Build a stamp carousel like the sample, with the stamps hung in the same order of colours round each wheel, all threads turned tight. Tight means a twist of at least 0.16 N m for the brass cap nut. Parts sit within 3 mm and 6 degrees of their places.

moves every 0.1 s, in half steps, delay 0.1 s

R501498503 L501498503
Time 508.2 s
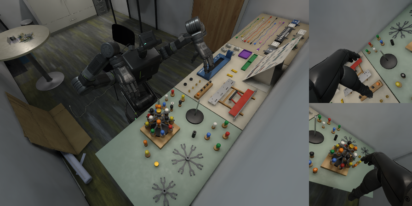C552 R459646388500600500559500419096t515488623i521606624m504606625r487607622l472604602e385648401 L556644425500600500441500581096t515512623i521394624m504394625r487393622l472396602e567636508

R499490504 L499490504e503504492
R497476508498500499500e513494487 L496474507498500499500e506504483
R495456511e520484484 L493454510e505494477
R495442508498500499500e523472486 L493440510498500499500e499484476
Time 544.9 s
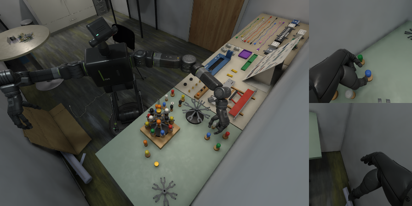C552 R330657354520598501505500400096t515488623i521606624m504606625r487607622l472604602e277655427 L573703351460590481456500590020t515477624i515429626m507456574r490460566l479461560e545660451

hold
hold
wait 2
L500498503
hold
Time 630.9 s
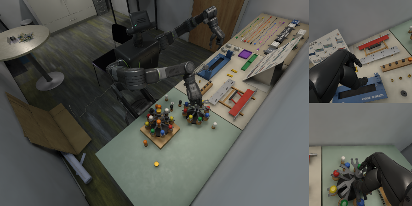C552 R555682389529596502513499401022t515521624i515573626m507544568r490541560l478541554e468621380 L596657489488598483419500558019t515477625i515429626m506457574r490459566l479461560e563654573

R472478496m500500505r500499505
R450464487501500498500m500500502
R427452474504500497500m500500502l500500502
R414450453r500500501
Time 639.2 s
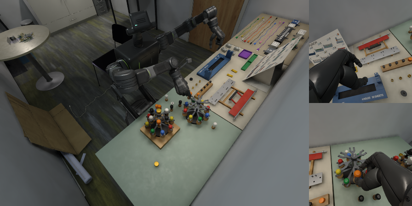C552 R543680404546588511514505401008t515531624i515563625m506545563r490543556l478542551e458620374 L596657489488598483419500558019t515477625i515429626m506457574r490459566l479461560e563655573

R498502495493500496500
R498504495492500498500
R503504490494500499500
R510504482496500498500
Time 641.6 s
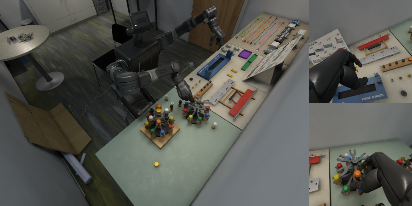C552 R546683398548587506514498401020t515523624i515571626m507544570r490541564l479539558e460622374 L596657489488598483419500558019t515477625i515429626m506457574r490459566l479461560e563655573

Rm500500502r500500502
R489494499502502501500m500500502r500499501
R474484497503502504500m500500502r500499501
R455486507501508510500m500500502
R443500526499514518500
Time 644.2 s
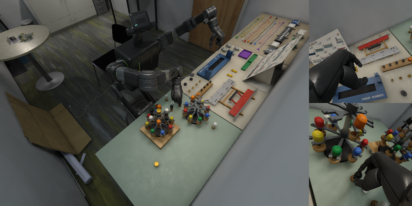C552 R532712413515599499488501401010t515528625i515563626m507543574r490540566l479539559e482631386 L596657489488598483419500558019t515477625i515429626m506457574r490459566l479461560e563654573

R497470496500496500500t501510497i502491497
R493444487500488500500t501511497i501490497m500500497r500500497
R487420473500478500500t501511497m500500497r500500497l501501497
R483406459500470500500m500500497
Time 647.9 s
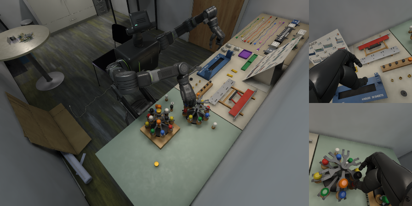C552 R543682387515599505527501404019t515523624i515571625m506544569r490540561l478540555e459621374 L596657489488598483419500558019t515477625i515429626m506457574r490459566l479461560e563654573

R471486495500504500500m500500502r500501504
R450496505498512499500m500500502l501500502
R433524527498520499500m500500502
R425556546500528500500l501500502
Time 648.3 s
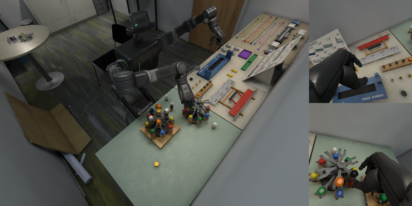C552 R537681387515599504522500402019t515523624i515571626m506544572r490540566l478540557e455620373 L596657489488598483419500558019t515477625i515429626m506457574r490459566l479461560e563654573

R425568555500532500500
R425572555499534502500e535510512
R427570556501532503500l500499501e540512515
R435562549501528503500e540514515
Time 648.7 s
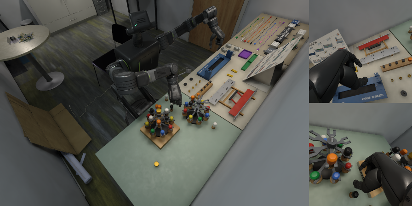C552 R523694397516599500501500400019t515523624i515571626m506543574r490540566l479540559e460621374 L596657489488598483419500558019t515477625i515429626m506457574r490459566l479461560e563654573

R449548536502522501500
R468528521500514500500
hold
hold
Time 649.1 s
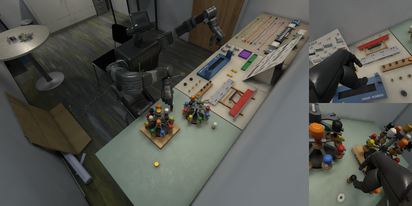C552 R515702404516599498488500401019t515523624i515571626m506543574r490540566l479539560e465624376 L596657489488598483419500558019t515477625i515429626m506457574r490459566l479461560e563655573

hold
R500518500
R503538499t500502500i500495499
R504550497t500504500i500493499
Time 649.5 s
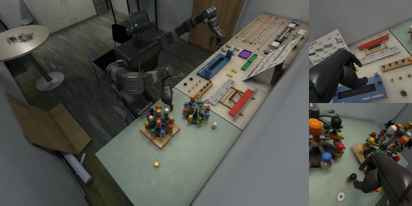C552 R515706404515599498488500401019t515523624i515570626m506543574r490540566l479539560e466626376 L596657489488598483419500558019t515477625i515429626m506457574r490459566l479461560e563655573

R505544496t500504500i500494500
R502526496t499504500i500496500
R501510498t499504500i500496500
hold
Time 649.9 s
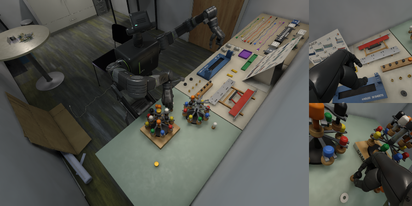C552 R516712403515599498488500401011t515528624i515564625m506543574r490540566l479539560e469630375 L596657489488598483419500558019t515477625i515429626m506457574r490459566l479461560e563655573

Rt500499500i500499500
Rt501504499i501496499
R497488501t501508498i501491498m500500497r500500497l501501498
R497468501t501512497i501489497
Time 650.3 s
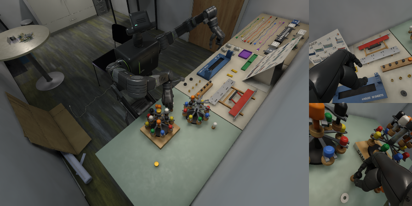C552 R516712403515599498488500401010t515529624i516563625m506544574r490540565l479539559e469630375 L596657489488598483419500558019t515477625i515429626m506457574r490459566l479461560e563655573

R505444503500496500500m500500497r500500497l501501497
R520424509500494500500t501512497i502489497m500500497r500500497l501500497
R543420517500490500500m500500497
R567426527500486500500m500500497r500500497l500500498
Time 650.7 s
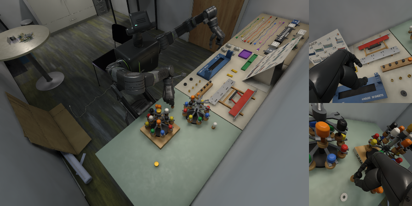C552 R520699405515599499492500400009t515529624i516562625m506544569r490540561l479540555e467623377 L596657489488598483419500558019t515477625i515429626m506457574r490459566l479461560e563655573

R584436534500484500500m500500497r500500497l500500498
R591440538500484500500e541476550
R589440537500484500500t502511497m500500497r500501497l500501498
R587440536501482498500
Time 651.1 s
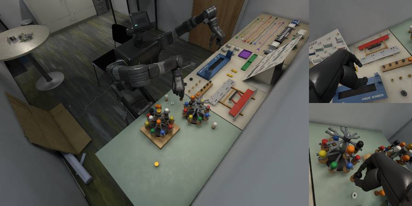C552 R539686413514599500504500400009t515529624i516562626m506544566r490540558l479540553e474619386 L597657489488598483419500558019t515477625i515429626m506457574r490459566l479461560e563655573

R592444527501482498500m500500497l500501498
R601456516501482498500e545516538
R601470493501484498500m500501498r500501499l500501499e549548519
R599486465501484498500e542566502
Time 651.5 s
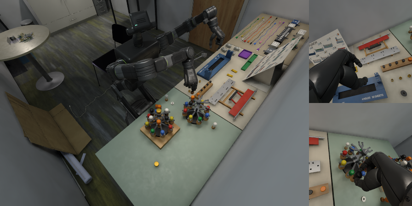C552 R556679416514599503514501401009t515529624i516562626m506544563r490541557l478541551e482621393 L596657489488598483419500558019t515477625i515429626m506457574r490459566l479461560e563654573

R593496441502484496500e535572494
R588502429502484496500r499501499e528560499 Le500502500
R571504427502486496500
R543500425499490497500
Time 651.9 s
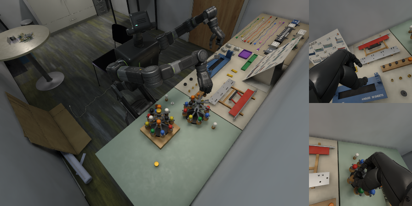C552 R573679404514599506524502403009t515529624i516562626m506545563r490542556l478542551e488633393 L597657489488598484419500558019t515477625i515429626m506457574r490459566l479461560e563655573

R515498431499494497500
R494498440
R489500458
R491500479499500497500
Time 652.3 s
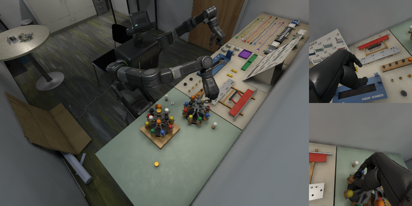C552 R575679393514599506527502404009t515529624i516562626m506545563r489542556l478542551e485634389 L596657489488598483419500558019t515477625i515429626m506457574r490459566l479461560e563655573

hold
hold
hold
R490496497497500501500
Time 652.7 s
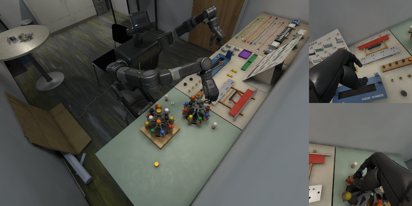C552 R575679392515599506527502404009t515529624i516562626m506545563r489542556l478542551e485634388 L596657489488598483419500558019t515477625i515429626m506457574r490459566l479461560e563655573

R484496496495500502500
R473498495
R466502495
R466506495
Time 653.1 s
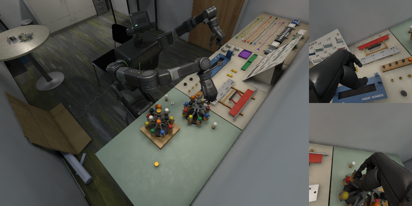C552 R571679391514599503527499404009t515529624i516562626m506545563r489542556l478542551e482633386 L596657489488598483419500558019t515477625i515429626m506457574r490459566l479461560e563655573

R472508496
R483506498
hold
hold
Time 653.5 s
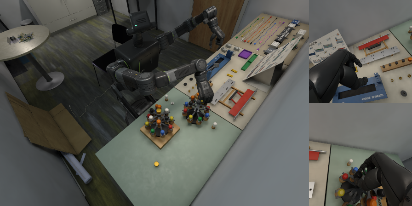C552 R568681391515599503527499404009t515529624i516562626m506545563r489542556l478542551e480633383 L596657489488598483419500558019t515477625i515429626m506457574r490459566l479461560e563655573

R497498501
hold
R497500501t501506499i501494499
Rt500499500i500499500
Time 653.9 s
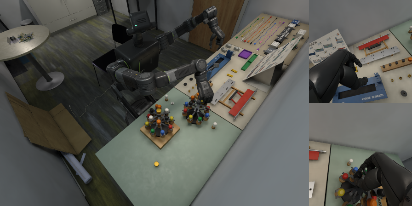C552 R568681391514599503527499404009t515529624i516562626m506545563r489542556l478542551e480633383 L596657489488598483419500558019t515477625i515429626m506457574r490459566l479461560e563655573

R498502499i500501500
Rt500498500i500501500
Rt500498500i500502500
Rt500498500i500503500
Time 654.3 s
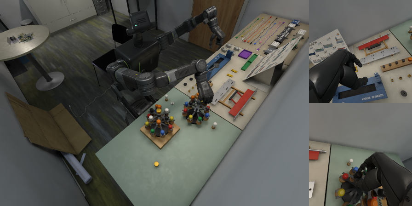C552 R568681390514599503527499404013t515527624i516564626m506545563r489542556l478542551e480634383 L596657489488598483419500558019t515477625i515429626m506457574r490459566l479461560e563655573

Rt500495500i499507500m500499504r500500503l501498502
Rt500497500r500499504l501498503
Rm500500507r500498507l501498506
Ri500501499m500500506
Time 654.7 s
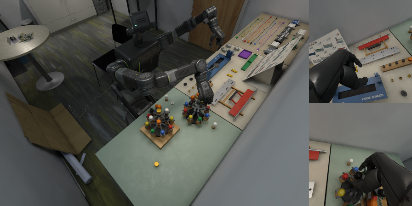C552 R568681391514599503527499404019t515523624i515571626m506544567r490541560l479540554e480634383 L596657489488598483419500558019t515477625i515429626m506457574r490459566l479461560e563655573

R496494500m500500506r500500504
R493478501500502500500m500499504r500500502l500500502
R485460506500504500500m500500502r500500502l500500502
R463456526501512503500m500500502
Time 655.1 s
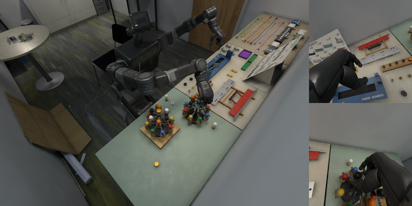C552 R567678391514599503526500403019t515523624i515571625m506543573r490541564l478539558e479632383 L596657489488598483419500558019t515477625i515429626m506457574r490459566l479461560e563655573

R439462549500518504500r500500502
R421476566500524504500
R414486571499526506500e491452520
R410504570501528507500e487436529
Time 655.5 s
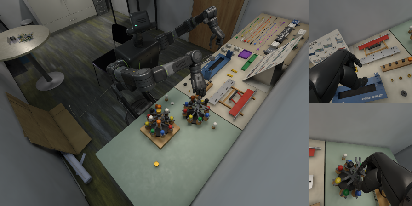C552 R554673402512599501512500401019t515523624i515571625m506543574r490540566l478539559e477625385 L596657489488598483419500558019t515477625i515429626m506457574r490459566l479461560e563655573

R408518564501528507500e490436535
R410536558501528507500e492454527
R409550551501528507500e502476522
R412560545502528508500e505478525
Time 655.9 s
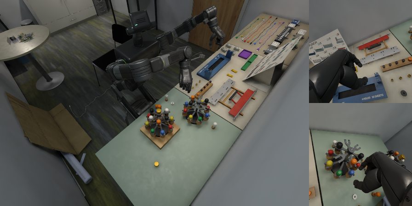C552 R537679413509600499494500400019t515523624i515571625m506543574r490540566l478539559e475615390 L596657489488598483419500558019t515477625i515429626m506457574r490459566l479461560e563654573

R414564542502526508500e508486523
R414566542502526508500e515498519
R416566541502526508500
R419566540502526508500
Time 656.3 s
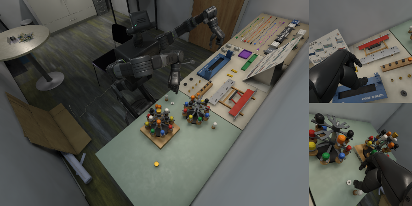C552 R521692421504600499477500403019t515523624i515571625m506543574r490540566l478539559e477614393 L596657489488598483419500558019t515477625i515429626m506457574r490459566l479461560e563654573

R424562539502524508500e531540501
R437550532502520505500e528550490
R456534522503514504500e523552487
R476516510501508503500e514534491
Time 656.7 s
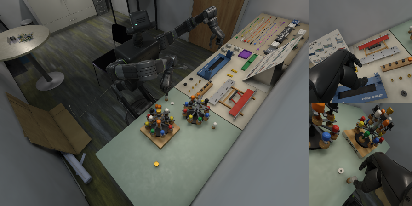C552 R509702428501600500464500407019t515523624i515571625m506543574r490540566l478539559e482623392 L596657489488598483419500558019t515477625i515429626m506457574r490459566l479461560e563654573

Re508518498
hold
hold
hold
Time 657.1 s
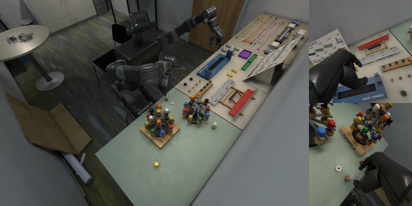C552 R508702428500600500463500407019t515523624i515571625m506543574r490540566l478539559e482625391 L596657489488598483419500558019t515477625i515429626m506457574r490459566l479461560e563654573

hold
R498500499
hold
R498500499
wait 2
R498518499e511526497
R498538499t500502500i500499500e517550489
R498550499t500505500i500493500e521572486
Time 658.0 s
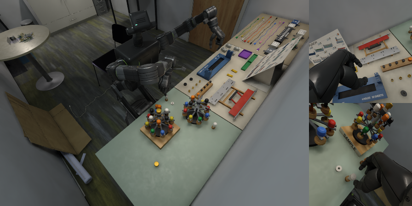C552 R508705428500600500463500407019t515523624i515571625m506543574r490540566l478539559e484629390 L596657489488598483419500558019t515477625i515429626m506457574r490459566l479461560e563654573

R498544499i500490500e517568486
R498526499t500504500i500496500e509544491
Rt500504500i500496500e505522498
hold
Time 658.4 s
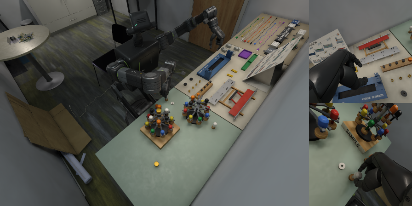C552 R508712428499600500463500407011t515528624i515564625m506543574r490540566l478539559e486639388 L596657489488598483419500558019t515477625i515429626m506457574r490459566l479461560e563654573

R497498501t500504500
Rt500503499i500497499m500500499r500500499
R499488497t501507498i501492498m500500497r500500497l501500497e499484506
R502470492501496498500e490460506
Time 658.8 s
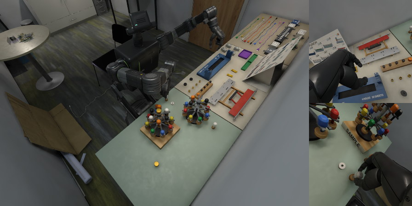C552 R508712428500600500463500407009t515530624i515564625m506543574r490540566l478539559e486638388 L596657489488598483419500558019t515477625i515429626m506457574r490459566l479461560e563654573

R512452474501492498500t501509498i502491498m500500497r500500497e474426506
R526444448500484500500m500500497r500500497l501500498e459422496
R540438426500480500500m500500497l501500498e449438481
R547440414500476500500i501491497m500500497r500500497l500500498e445460471
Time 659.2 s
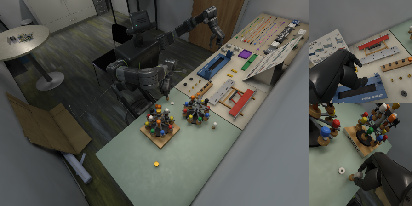C552 R513702420500600500471500404008t515530624i516563626m507544570r490540561l479539555e478625386 L596657489488598483419500558019t515477625i515429626m506457574r490459566l479461560e563654573

R549440410500476500500m500500497r500500497l500500498
R549440410498476499500t501510498i501490497m500500497l500500498
R549440413498476499500t501511497i501489497m500500497r500501497l500501498
R549440413498476499500t501512497m500500497l500501498e458476484
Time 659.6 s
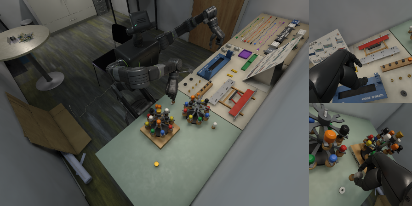C552 R522692404500600500485500401008t515530624i516562625m507544566r490540559l479539553e468621380 L596657489488598483419500558019t515477625i515429626m506457574r490459566l479461560e563654573

R549446409500476500500e461470492
R550454404500476500500t501511497m500501498r500501499l500501499e466480491
R549464401500476500500e476500485
R548472399500476500500t501509497i502491497r500501499l500501499e483512482
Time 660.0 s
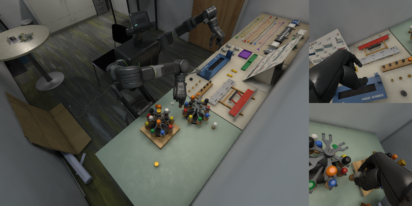C552 R532682387499600501501501400008t515530624i515562625m507544564r490541557l478541551e462617378 L596657489488598483419500558019t515477625i515429626m506457574r490459566l479461560e563655573

R551482414500480500500i501491497r500501499e498518487
R558488438500484500500e520514504
R560492469t501510497i501490497r499501499e541520513
R557498492t501511497i502489497e544526515
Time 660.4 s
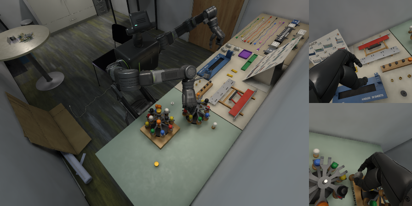C552 R543679371498600501513501401008t515530624i515562625m507545563r490542556l478542551e464620377 L596657489488598484419500558019t515477625i515429626m506457574r490459566l479461560e563655573

R539500503e535522512
Re519510508
hold
R497498501
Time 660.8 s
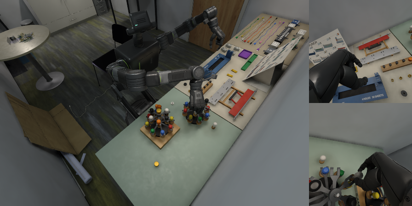C552 R549679371498600501513501401008t515530624i516562625m507545563r489543556l478542551e469623379 L597657489488598483419500558019t515477625i515429626m506457574r490459566l479461560e563654573

hold
hold
hold
hold
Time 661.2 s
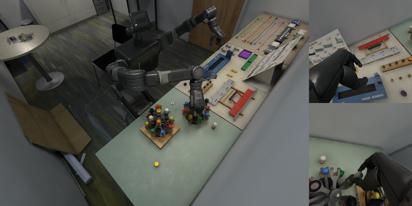C552 R550679371498600501513501401008t515530624i516562625m507545563r489543556l478542551e469623379 L596657489488598483419500558019t515477625i515429626m506457574r490459566l479461560e563654573

hold
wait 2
R497496505497498501500
R499498511496498503500
R505500521495500502500
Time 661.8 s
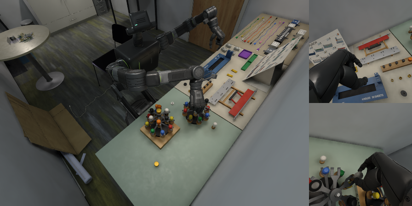C552 R550679372498600499514500401008t515530624i516562625m507545563r489543556l478542551e469623379 L596657489488598483419500558019t515477625i515429626m506457574r490459566l479461560e563654573

R508502527496500503500
R510506528
R507510524
R503508515
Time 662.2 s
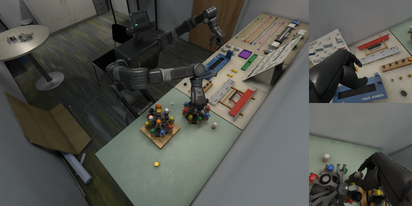C552 R552680377496600498514498401008t515530624i516562625m507545563r489543556l478542551e473623382 L597657489488598483419500558019t515477625i515429626m506457574r490459566l479461560e563654573

hold
hold
hold
R497500501t501506499i501494499
